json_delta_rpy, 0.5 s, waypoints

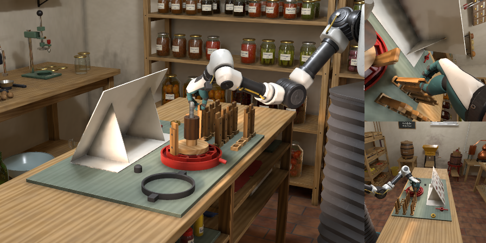R 506 -412 158, -37 -23 -90, 54 -84 -1, 5, tips 15 37 125, 23 57 125, 6 56 125, -9 40 59, -21 39 53. Base. Camera 1571 1017 639, -54 -79 -29, -82 57 0

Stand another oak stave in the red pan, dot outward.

{"arm": {"position": {"x": 20.0, "y": 2.6, "z": 25.4}, "rotation": {"roll": -0.1, "pitch": -0.2, "yaw": 29.0}, "grip": 0.00, "thumb": {"thumb_x": 1.0, "thumb_y": 9.0, "thumb_z": -3.1}, "index": {"index_x": -0.9, "index_y": -4.5, "index_z": -1.3}, "middle": {"middle_x": 0.0, "middle_y": -4.1, "middle_z": -1.6}, "ring": {"ring_x": -0.8, "ring_y": 1.3, "ring_z": -1.8}, "little": {"little_x": -0.2, "little_y": 1.4, "little_z": -1.7}}}
